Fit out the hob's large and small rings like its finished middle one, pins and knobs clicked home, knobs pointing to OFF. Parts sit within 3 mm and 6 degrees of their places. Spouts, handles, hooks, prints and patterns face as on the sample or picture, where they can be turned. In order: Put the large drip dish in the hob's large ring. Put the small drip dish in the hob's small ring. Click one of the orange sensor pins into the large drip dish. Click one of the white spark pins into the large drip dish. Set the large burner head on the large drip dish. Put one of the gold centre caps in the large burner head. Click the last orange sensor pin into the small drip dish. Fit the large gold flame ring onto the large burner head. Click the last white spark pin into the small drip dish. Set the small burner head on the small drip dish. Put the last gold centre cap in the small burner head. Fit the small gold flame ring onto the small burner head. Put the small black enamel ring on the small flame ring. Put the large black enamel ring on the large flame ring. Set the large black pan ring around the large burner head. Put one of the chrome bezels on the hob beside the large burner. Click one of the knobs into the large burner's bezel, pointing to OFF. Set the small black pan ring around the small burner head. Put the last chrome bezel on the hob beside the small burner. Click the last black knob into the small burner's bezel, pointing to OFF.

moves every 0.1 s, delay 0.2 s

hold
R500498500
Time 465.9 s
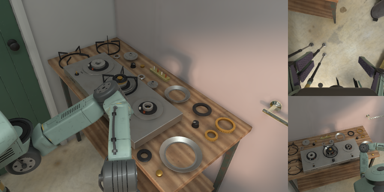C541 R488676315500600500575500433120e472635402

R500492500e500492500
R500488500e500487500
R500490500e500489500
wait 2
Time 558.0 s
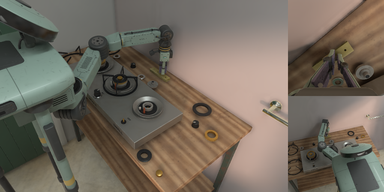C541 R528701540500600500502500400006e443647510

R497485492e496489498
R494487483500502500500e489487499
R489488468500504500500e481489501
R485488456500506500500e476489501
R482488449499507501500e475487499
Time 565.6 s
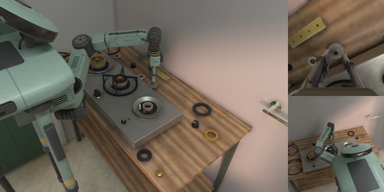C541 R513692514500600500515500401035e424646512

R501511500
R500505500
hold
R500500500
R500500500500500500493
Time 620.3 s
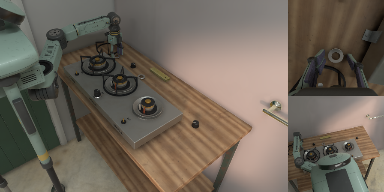C541 R453705595500600500441500419064e379653543

R500500500500500500493
hold
hold
hold
R500501500500500500478
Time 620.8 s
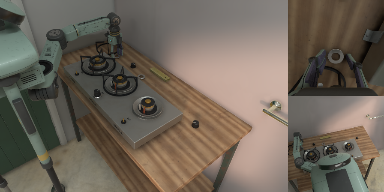C541 R453706595500600500441500419057e379653543

hold
R500500500
hold
hold
hold
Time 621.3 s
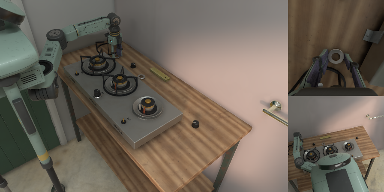C541 R453706595500600500441500419047e379654543

hold
hold
R500498500
R500489499500499500500e500490498
R498477496500498500500
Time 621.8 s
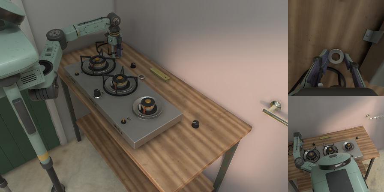C541 R453706595500600500441500419046e379654543

R493464489500496500500
R489455482500493500500
R486452479500491501500e484473491
R485452477499490501500e484471489
R483456474499489500500e480475488
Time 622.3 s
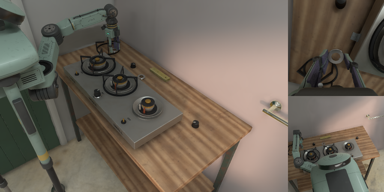C541 R450692590500600501446501416046e375646541

R479461469499487500500e474478486
R475475462499484500500e468483485
R472488457499482500500e461487482
R470497455499481500500e459490480
R470501454498480500500e460498481
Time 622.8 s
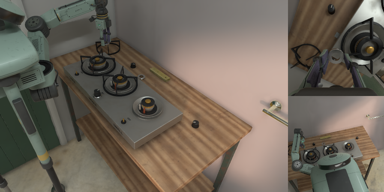C541 R440670574500600501467501405046e362632534

R470502454498480500500e463508484
R470503454499480501500
R469503453499480501500
R469504453498481500500e464497471
R471510455498481500500e465498469
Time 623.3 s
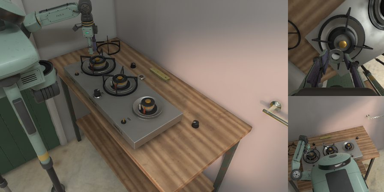C541 R422670547500600502507502400046e340631523

R472516457499481500500e466502468
R478522466499486500500e473506474
R485526476499490500500
R492522488499494500500
R497513496
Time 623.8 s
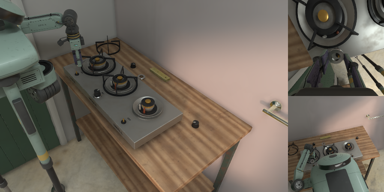C541 R408678525500600501537501407046e322632506

R500506499
hold
hold
R500500501
hold
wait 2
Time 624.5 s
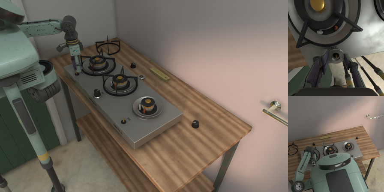C541 R407683523500600500541500409046e319634505

R494505497
R489510495
R492512496
R497513498e496504497
R500513500e498502499
R500511500
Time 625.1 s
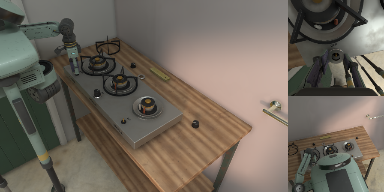C541 R404686522500600500541500409046e316637502

R500506500
R500502500
hold
hold
R500500500500500500512
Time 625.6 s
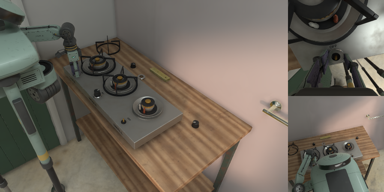C541 R404691521500600500541500409046e316638502

hold
hold
hold
R501494501
R502484502
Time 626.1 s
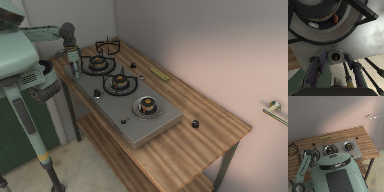C541 R404691521500600500541500409058e316639502

R509474505
R522467512e522478516
R532467518500500500490e532484529
R538471521e539492536
R542478523e542493535
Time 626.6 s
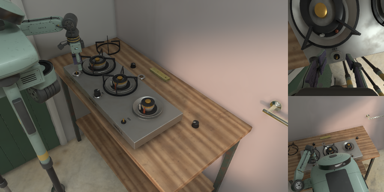C541 R410679525500600500541501409058e321633506

R545487525e546501537
R547494526e547504534
R548499527e547500527
R548500526e546496520
R547501526e546497517
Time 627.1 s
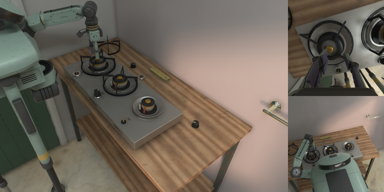C541 R434670539499600500540500409048e345631526

R547506527e547501515
R547512527e546504513
R545519525e543509512
R540526523e538514511
R537532522e535517509
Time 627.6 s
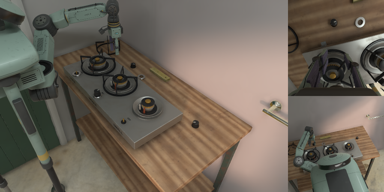C541 R460673553499600499540500409048e372630535

R537535521e535519507
R533536519e531520506
R524534514e523519505
R514527509e512514503
R506518504e504509502
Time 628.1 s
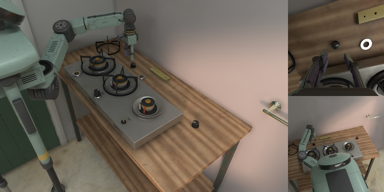C541 R480690564499600499541500409048e392639540

R501508501e499503501
R499504500
hold
hold
hold
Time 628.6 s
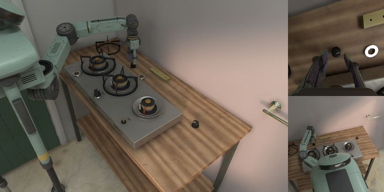C541 R482697566500600500541500409048e396644541

R500510500
R501519500
R501519500499500500500
R500511500
R500505500
hold
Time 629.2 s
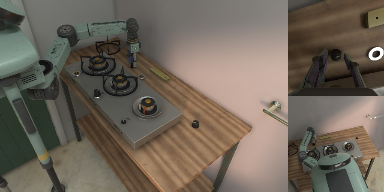C541 R482703566500600500541500409048e395647542

R500500500
R500500500500500500493
hold
hold
hold
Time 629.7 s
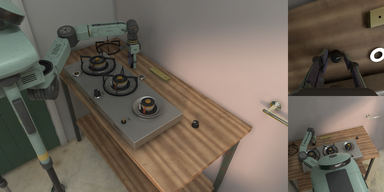C541 R482705566500600500541500409045e395648542

R500500500500500500478
hold
hold
hold
hold
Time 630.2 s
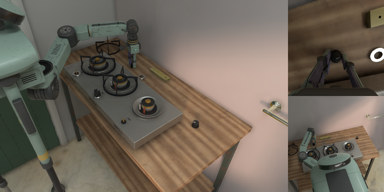C541 R482705566500600500540500409031e395648542

hold
hold
hold
R499499500
R498491499
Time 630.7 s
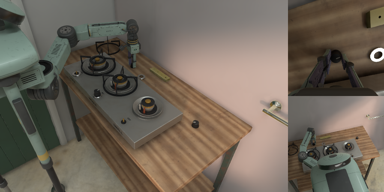C541 R482705566500600500540500409029e395648542

R495480497500498500500e495486497
R485470492500492500500
R475465486500487500500
R469464483500484500500
R467464482499483500500e468475491
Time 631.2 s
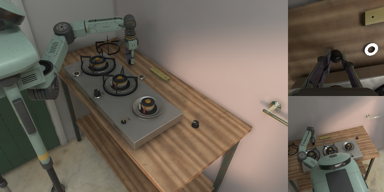C541 R478695563500600500548500412029e392643541

R467465482499483501500
R466464481499482501500
R467469481499482500500e470488490
R466474481499482500500e470496492
R465483481499482501500
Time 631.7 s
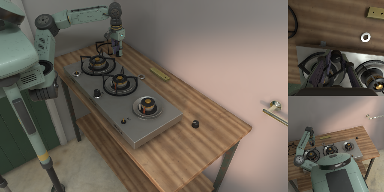C541 R460675553501600501574500432029e374630536

R465492481499482501500
R466498481499482501500
R466501481499482500500e468509491
R465502481499482500500e467511490
R465502482499482500500
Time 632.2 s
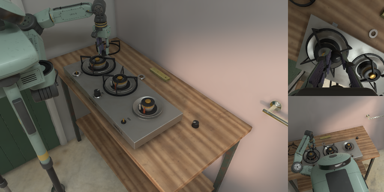C541 R441669542500600501592500461029e356628529

R465502481499482501500
R466504481499482501500
R465506481499481500500e466499473
R465508481499482500500
R466510480499482500500
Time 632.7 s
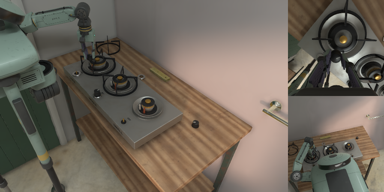C541 R422671532500600500600500495029e337630520

R468512482500483500500
R474516486500486501500
R482518490499491501500e484505482
R491515495499495500500
R498508499
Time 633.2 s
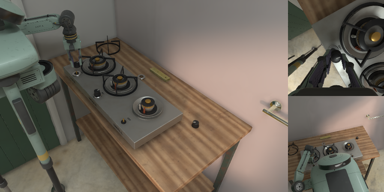C541 R406676523500600501597500523029e320633504

R500504500
hold
hold
hold
R500506500
R500512500500499500500
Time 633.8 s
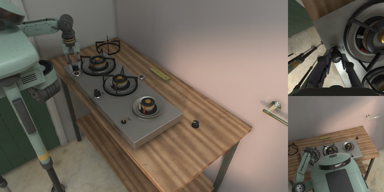C541 R404681522500600500596500527029e317635502

R501513500
R501512500
R500511500
R500510500
R500512500
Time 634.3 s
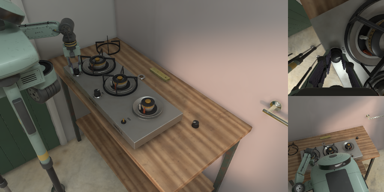C541 R404687522500600500596500528029e317637502

R500515500
R500516500
hold
hold
R500507501
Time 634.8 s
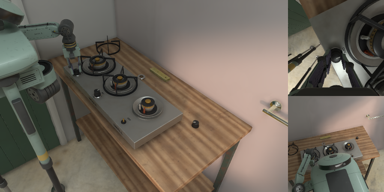C541 R404687522501600501596499528029e316638502

R500500501
R500498501
hold
hold
R500500500
hold
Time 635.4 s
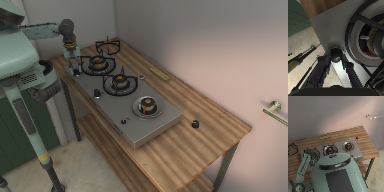C541 R404687522500600500596500528029e316638502

hold
hold
R500500500500500500513
hold
hold
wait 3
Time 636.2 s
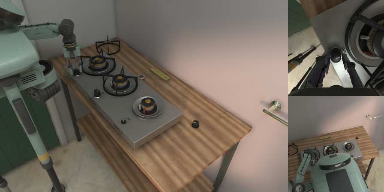C541 R404687522500600500596500528039e316638502

hold
R500491500
R501479501
R505471511
R509469525500501501481
R513476538
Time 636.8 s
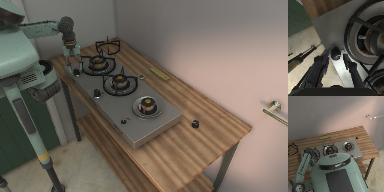C541 R404682522500600500596500528042e317636502

R517484547500501500500e525490522
R518494550500502500500e526494523
R518500552501502500500
R518504551501502500500
R519506551501502500500
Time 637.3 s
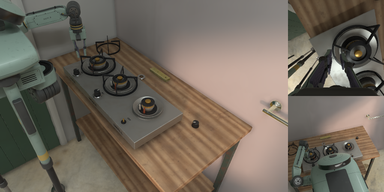C541 R411671540500600499596500526024e329630513

R519508551501502500500e529505523
R519509553501502500500e531506522
R518509552502502500500e533507521
R518509552502502500500e535508520
R518509551501502499500e538508519
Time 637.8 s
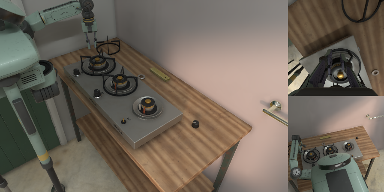C541 R422674571500600498597501522023e346633527

R519510552501502499500
R518511552502502500500
R518511550502502500500
R516514543
R512518532502501500500
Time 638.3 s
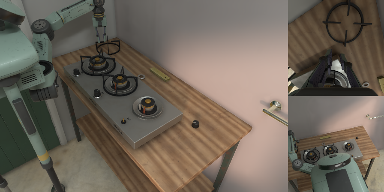C541 R431678599500600498598500519023e369638538

R506516519
R502512508
R500507502
hold
hold
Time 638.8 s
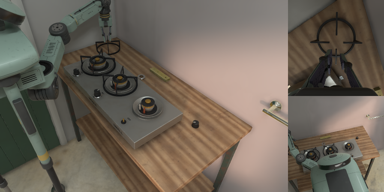C541 R437685613500600499599500517023e386644541

hold
R501511499500501500500e497501501
R501520499
R500518499
R500512500
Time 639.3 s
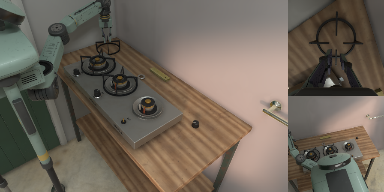C541 R437688613500600500599500516023e384645541

R500505500
hold
hold
R500500500500501500491
hold
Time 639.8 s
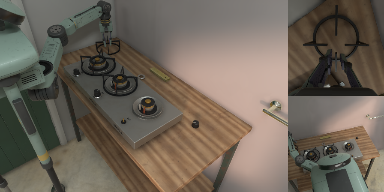C541 R437694613500600500599500516023e382647542

hold
hold
R500501500500500501486
hold
hold
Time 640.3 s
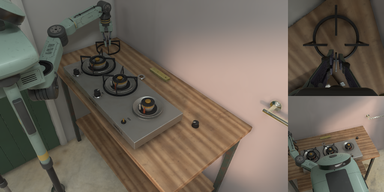C541 R437694613500600500599500515013e382647542

hold
hold
hold
hold
hold
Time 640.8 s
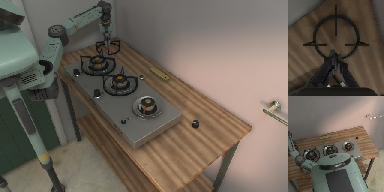C541 R437694613499600500599501515005e383647542

R500498499
R500489498
R502477496500501499500
R506467486500505499500
R509461474500509500500e492478493
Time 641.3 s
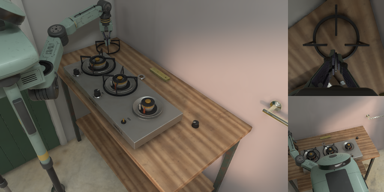C541 R437691612500600500599500515004e383647542

R512460467501511501500e490476492
R513461463500512500500e490478492
R514464461499512500500e492481492
R514466460499513500500e494482492
R516469458500514500500e495483492
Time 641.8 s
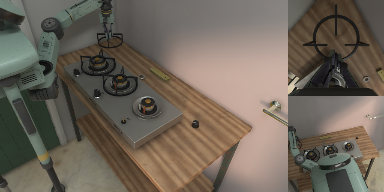C541 R443671597500600500600500497004e379636538

R516474457500514500500e496486493
R517481453500516500500e495490494
R518488450499517500500e496493496
R518494450499516500500e499496498
R519497450499516500500e500497498
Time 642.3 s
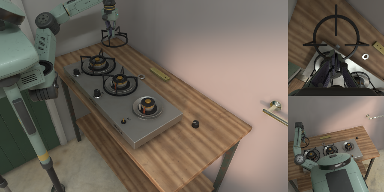C541 R452658572500600501595500469004e376628535

R519499449500517500500e503498499
R519500449500517500500e507499500
R519500449499517500500e510499500
R518500450499516500500e513498500
R519499448499517499500e516497500
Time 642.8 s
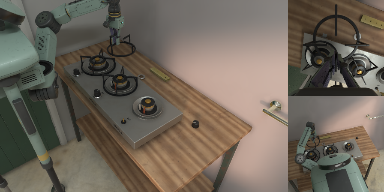C541 R462657544499600501581501441004e377626534

R518499450500517499500e518497500
R519500450500517500500e522497499
R519500449499516500500e526496497
R519499449499516500500e528496496
R518499451500516499500e529496495
